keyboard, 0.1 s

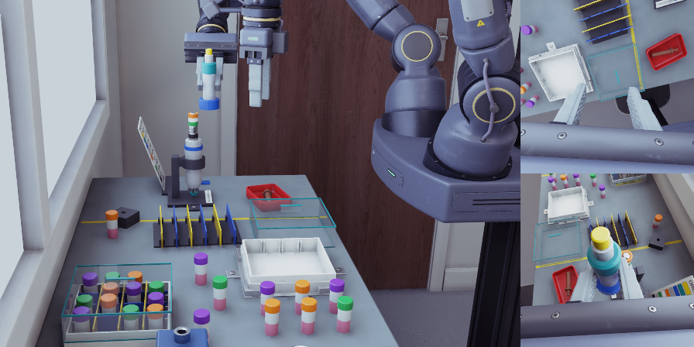R -98 286 1371, 1 64 -77, -100 1 -1, 25. L 6 260 1154, 0 100 0, 23 0 97, 50. Base. Camera 528, 1 33 94, 100 -3 0

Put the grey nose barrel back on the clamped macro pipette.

R> a8 r3 s11 q1 x25 L> d2 s3
